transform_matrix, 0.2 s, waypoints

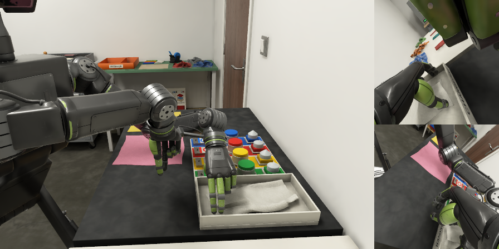R 425 127 113, 8 -13 -99, -48 86 -15, 12, tips 15 34 125, 24 61 126, 6 61 125, -10 40 66, -21 39 60. L 568 166 37, 14 -17 -98, -53 82 -21, 80, tips 16 0 125, 24 -94 126, 6 -95 125, -10 -40 66, -22 -39 60. Base. Camera 804 -361 494, -48 79 -38, 86 51 -2
right matrix: -0.873 -0.482 0.077 0.425 -0.488 0.863 -0.131 0.127 -0.004 -0.152 -0.988 0.113; gripper: 0.012; thumb: 0.015 0.034 0.125; index: 0.024 0.061 0.126; middle: 0.006 0.061 0.125; ring: -0.010 0.040 0.066; little: -0.021 0.039 0.060
left matrix: -0.838 -0.528 0.137 0.568 -0.545 0.822 -0.165 0.166 -0.026 -0.213 -0.977 0.037; gripper: 0.080; thumb: 0.016 0.000 0.125; index: 0.024 -0.094 0.126; middle: 0.006 -0.095 0.125; ring: -0.010 -0.040 0.066; little: -0.022 -0.039 0.060
base: 0.000 0.000 0.000

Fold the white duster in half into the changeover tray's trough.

right matrix: -0.873 -0.482 0.077 0.425 -0.488 0.863 -0.130 0.127 -0.003 -0.151 -0.988 0.113; gripper: 0.013; thumb: 0.015 0.035 0.124; little: -0.021 0.039 0.059
left matrix: -0.838 -0.528 0.138 0.566 -0.546 0.821 -0.170 0.168 -0.023 -0.218 -0.976 0.035; gripper: 0.078; thumb: 0.016 -0.001 0.125; index: 0.023 -0.094 0.125; middle: 0.007 -0.094 0.125; ring: -0.010 -0.040 0.065; little: -0.021 -0.039 0.059
base: 0.001 0.000 0.000
